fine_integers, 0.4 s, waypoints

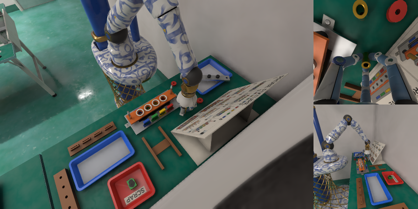R 503 93 29, -1 0 -100, 100 0 -1, 17, tips 0 -16 146, 14 8 146, -14 8 146. Base. Camera 746 -204 678, -46 26 -85, 57 82 -5
50284,9295,2910,-22165,-22122,66,1666,0,-1611,14625,1423,833,14635,-1424,810,14578,0,0,0

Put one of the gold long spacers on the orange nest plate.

50067,8728,5653,-22166,-22121,66,62,0,-1141,14444,779,466,14290,-880,526,14301,0,-2,-1
